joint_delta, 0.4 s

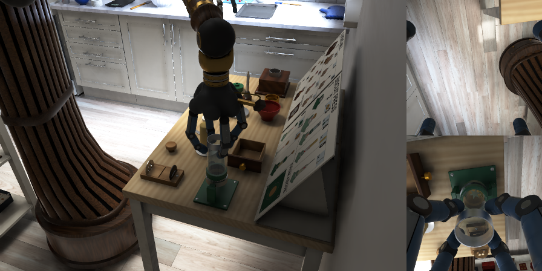R joints -7 100 109 82 77 73 -91, 700 -588 1053, 0 0 -100, -94 -34 0, 47, tips 0 -33 180, 33 1 180, 0 33 180, -34 0 180. L joints 60 101 -93 106 -81 84 -25, 662 345 1142, 0 0 -100, 35 -94 0, 195, tips 0 110 179, 110 0 179, 0 -110 179, -110 0 179. Torso joints 406. Base. Camera 719 -1293 1576, -6 82 -57, 100 6 -3

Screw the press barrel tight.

R492477469502532525832482t500524484i465499477m501463476r537500476 L500500500501500500500500 B500500500
